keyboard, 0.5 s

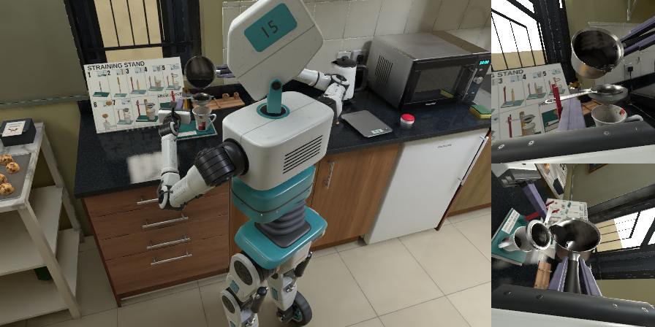R -94 668 1510, -82 34 46, -7 -86 50, 26. L -264 777 1439, 6 2 100, 100 0 -6, 0. Base. Camera 1850, 2 62 79, 100 -3 0

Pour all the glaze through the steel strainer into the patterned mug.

R> x25 L> a1 s1
